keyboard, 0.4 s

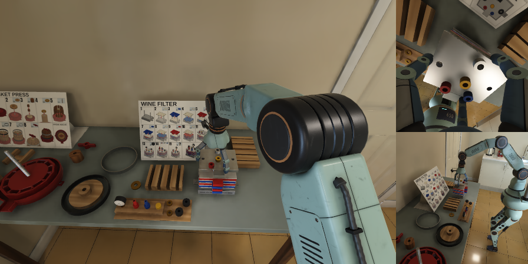R 68 554 504, 0 100 0, 100 0 -1, 121, tips 0 -67 148, 58 34 148, -61 37 147. Base. Head 1 40. Camera 1567, 0 64 77, 100 0 0

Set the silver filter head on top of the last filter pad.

> f9 s1 x15 index 1 0 0
